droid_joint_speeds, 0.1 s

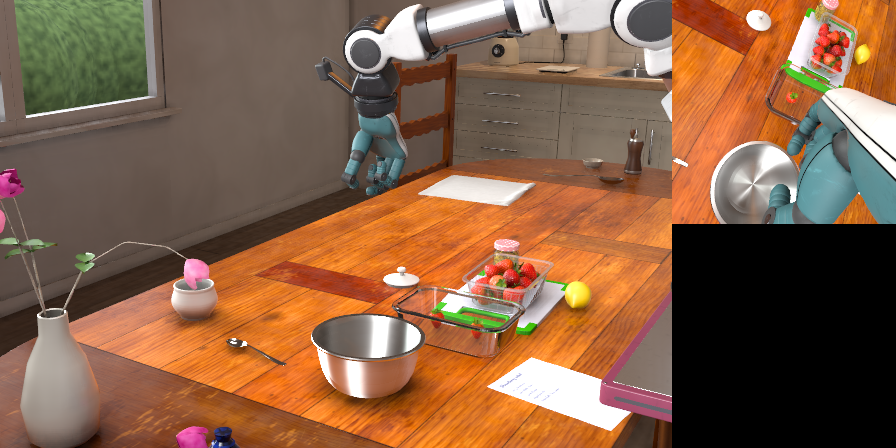R joints -75 38 -60 87 19 74 113, 770 227 313, 13 39 -91, -8 -91 -40, 19, tips 16 23 106, 17 71 107, 6 43 74, -10 40 66. Camera 103 1327 643, 52 -81 -28, -84 -54 0

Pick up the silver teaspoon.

[0.42, 0.38, 0.53, -0.36, -0.46, -0.21, 0.45, 0.80, 0.000, 0.000, 0.000, 0.000, 0.000, 0.000, 0.000, 0.000, 0.000, 0.000, 0.000, 0.000]
